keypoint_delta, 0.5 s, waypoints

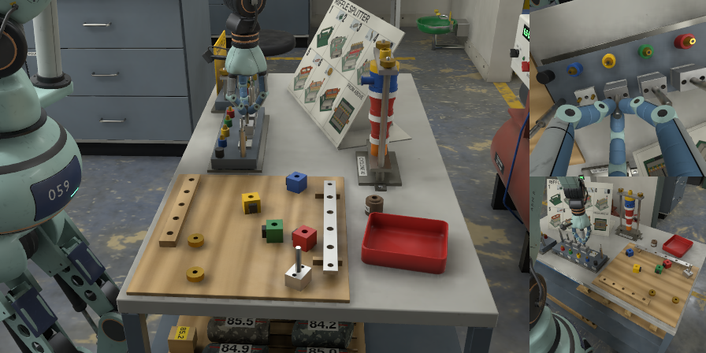R -57 530 1298, -2 100 1, 74 1 68, 5, tips 0 -11 146, 10 4 146, -9 4 146. Base. Camera 634, -1 48 88, 100 3 0

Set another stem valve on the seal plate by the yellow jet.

R500501500493499494507499506t500496500i504502500m495503500 B500500500
